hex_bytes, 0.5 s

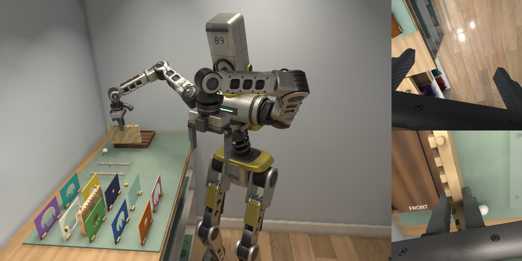R -445 693 1612, 6 99 12, -10 13 -99, 17. L 23 429 806, 0 100 0, 79 0 -61, 110. Base. Camera 860, -2 41 91, 100 4 0

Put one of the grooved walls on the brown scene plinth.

84B58091684F810810FFF800800800800800800000800800800
